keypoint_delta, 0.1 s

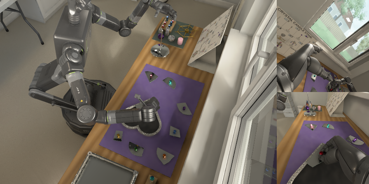R 54 1144 702, -36 85 38, 73 0 69, 3, tips 16 34 125, 16 60 125, 7 44 65, -10 43 57, -21 41 52. L 170 862 1162, -5 5 -100, -100 5 5, 96, tips 15 12 123, 21 -106 124, 4 -106 125, -13 -107 122, -28 -104 102. Base. Camera 1193, 1 82 57, 100 -1 0

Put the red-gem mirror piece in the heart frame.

R497498499508503499501503493t501507498i501493498m500501500r500500500l500500499 L500500500 B500500500
